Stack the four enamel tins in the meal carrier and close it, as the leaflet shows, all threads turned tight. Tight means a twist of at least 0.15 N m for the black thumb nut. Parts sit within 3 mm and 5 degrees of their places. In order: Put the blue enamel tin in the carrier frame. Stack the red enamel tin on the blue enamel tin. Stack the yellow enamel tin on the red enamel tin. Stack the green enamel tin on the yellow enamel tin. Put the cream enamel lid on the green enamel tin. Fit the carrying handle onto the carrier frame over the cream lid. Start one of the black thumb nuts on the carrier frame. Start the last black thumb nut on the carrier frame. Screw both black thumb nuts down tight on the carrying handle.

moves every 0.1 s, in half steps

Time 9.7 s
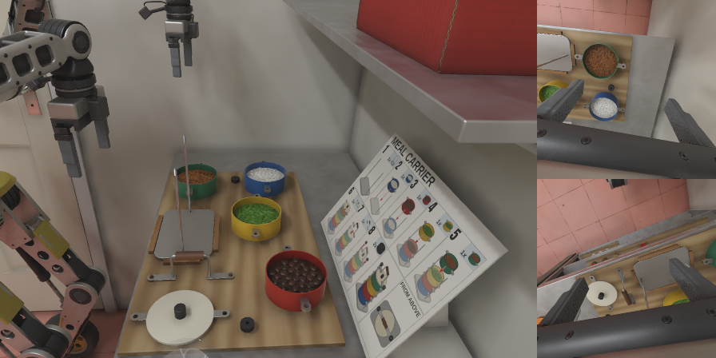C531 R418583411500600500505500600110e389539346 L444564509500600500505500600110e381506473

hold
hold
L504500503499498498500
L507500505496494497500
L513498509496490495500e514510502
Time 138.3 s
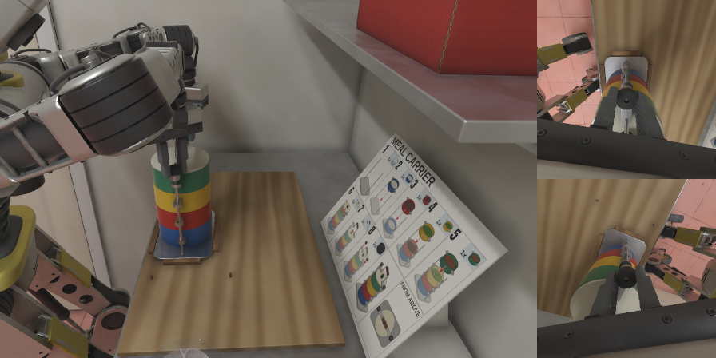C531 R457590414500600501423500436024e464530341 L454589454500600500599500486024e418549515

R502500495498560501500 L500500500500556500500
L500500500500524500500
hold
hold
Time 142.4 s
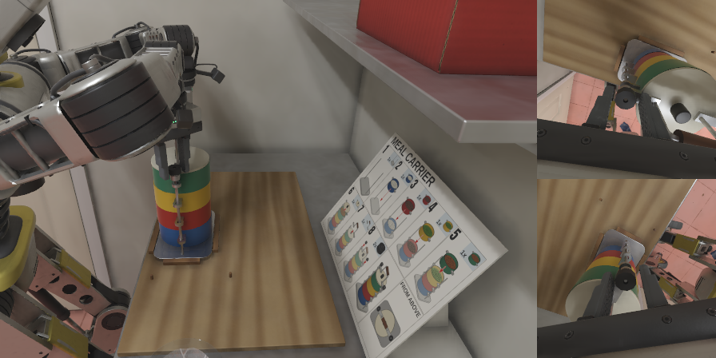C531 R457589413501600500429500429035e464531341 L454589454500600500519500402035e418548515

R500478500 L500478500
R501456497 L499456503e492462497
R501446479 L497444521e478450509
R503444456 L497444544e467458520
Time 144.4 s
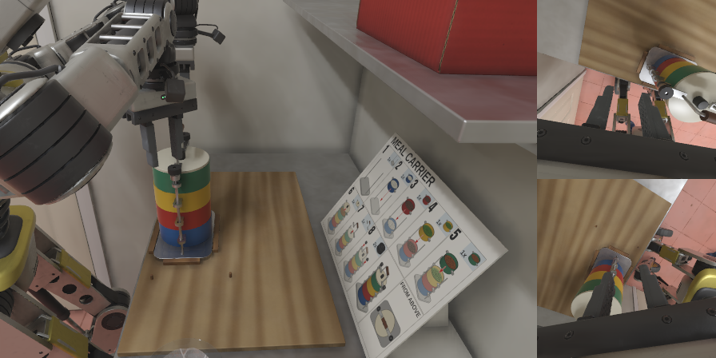C531 R459572393500600500429500429035e455532323 L452572474500600500519500402035e404536524

done
